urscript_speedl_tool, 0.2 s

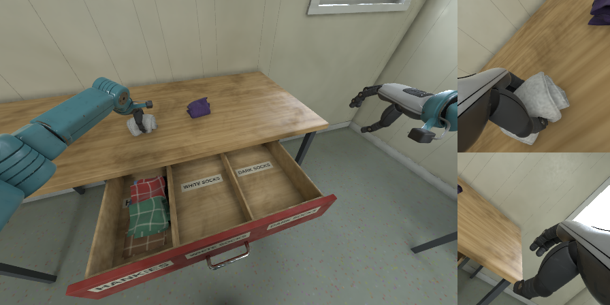R 359 245 386, -8 87 49, -15 -50 85, 59, tips 15 10 124, 21 84 125, 4 84 125. L -351 405 551, 1 100 0, 34 0 -94, 23, tips 16 -30 123, 21 -66 124, 5 -69 125. Base. Head 0 45. Camera 1227, 0 71 71, 100 0 0

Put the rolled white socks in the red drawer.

speedl(in_tool([0.000, 0.000, 0.000, 0.00, 0.00, 0.00]), a=5) # right
rq_move(96) # right
set_thumb([0.000, 0.000, 0.000]) # right
set_index([0.000, 0.000, 0.000]) # right
set_middle([0.000, 0.000, 0.000]) # right
speedl(in_tool([0.004, 0.005, -0.041, 0.00, 0.00, 0.00]), a=5) # left
rq_move(193) # left
set_thumb([-0.001, 0.008, 0.001]) # left
set_index([0.000, -0.008, 0.005]) # left
set_middle([0.000, 0.000, 0.000]) # left
set_base([0.000, 0.000, 0.00])
set_head([0.00, 0.00])
